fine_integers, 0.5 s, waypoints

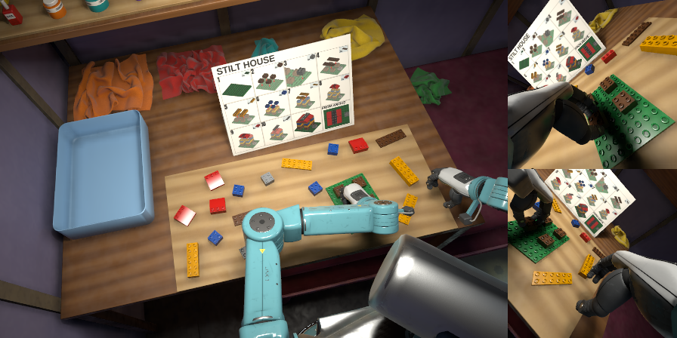R 426 -303 881, 0 0 -100, 98 18 0, 47, tips 15 15 124, 24 78 125, 6 78 125. L 464 -77 821, 0 0 -100, -98 -20 0, 25, tips 14 -27 124, 23 -67 125, 5 -67 125. Base. Camera 114 217 1851, 46 -4 -89, -20 -98 -7
42649,-30307,88079,20056,24156,-51,4720,1528,1542,12416,2394,7767,12544,626,7757,12502,46448,-7728,82138,-24279,19918,-17,2499,1356,-2716,12381,2282,-6686,12520,503,-6743,12480,0,0,0

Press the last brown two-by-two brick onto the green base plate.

42654,-30290,88078,20056,24157,-51,4766,1546,1537,12412,2390,7804,12528,628,7751,12507,46205,-7726,81914,-24278,19928,-18,1009,1720,-6425,10785,2081,-4683,11823,500,-4841,11671,3,-4,-1
